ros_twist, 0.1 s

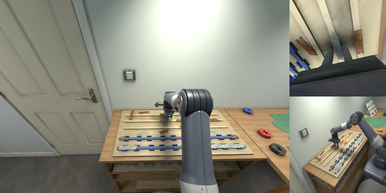R 604 54 35, 0 0 -100, 99 12 0, 31. Base. Camera 29 163 674, 80 8 -59, 10 -99 0

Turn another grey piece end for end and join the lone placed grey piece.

twist: {linear: {x: -0.001, y: -0.004, z: -0.007}, angular: {x: 0.00, y: -0.06, z: 0.00}}
gripper: {position: 0.016}
cmd_vel: {linear: {x: 0.000, y: 0.000}, angular: {z: 0.00}}
